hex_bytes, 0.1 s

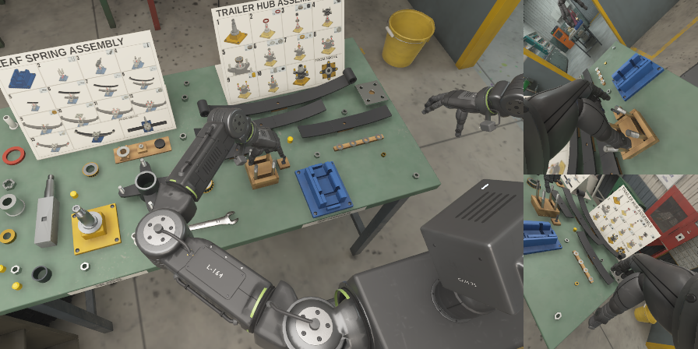R 484 758 580, 0 100 0, -67 0 74, 81, tips 13 -10 103, 18 89 104, 3 90 105, -11 90 102, -24 88 86. L 40 858 524, 0 100 0, -95 0 -30, 52, tips 13 5 104, 13 -83 106, 5 -36 62, -8 -34 55, -18 -33 50. Base. Camera 988, 3 88 48, 100 -3 0

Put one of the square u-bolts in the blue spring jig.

80080080080080080000080080080080080080080080080080080080080080080080680A8378008008005B4800800800800800800800800800800800800800800800800800800
